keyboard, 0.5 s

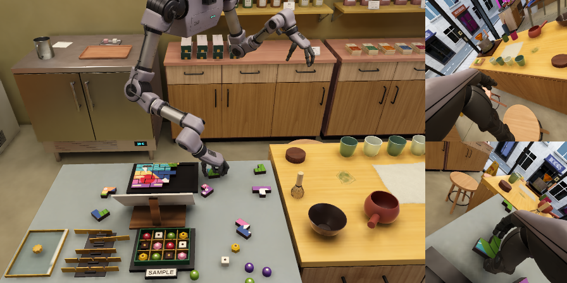R -4 932 1108, 0 100 0, 99 0 16, 55, tips 15 12 125, 24 82 126, 5 82 125, -11 41 65, -27 38 60. L 422 642 1619, 0 100 0, -82 0 57, 96, tips 15 12 123, 26 -105 124, 5 -106 125, -16 -106 122, -40 -102 103. Base. Camera 953, -1 57 82, 100 1 0

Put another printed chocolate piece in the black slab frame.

R> a1 x8 thumb 0 5 0 index 0 -4 0 middle 0 -4 0
